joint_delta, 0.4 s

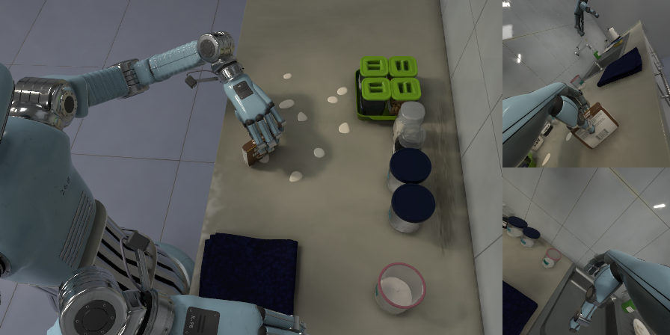R joints 74 76 -30 125 67 -93 60, 528 -189 280, 0 0 -100, 100 0 0, 108, tips 16 23 126, 25 155 127, 7 155 127, -11 156 122, -28 156 103. L joints 6 49 21 110 93 -75 -43, 462 279 63, 12 -13 -98, -61 77 -17, 20, tips 16 -71 128, 25 -108 127, 6 -107 127, -12 -106 123, -28 -106 106. Torso joints 346. Camera 599 -276 919, -15 48 -86, 99 13 -10

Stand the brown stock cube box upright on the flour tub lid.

L513524515520507493549485t501493497i500505499m500502500r500502500l500500500
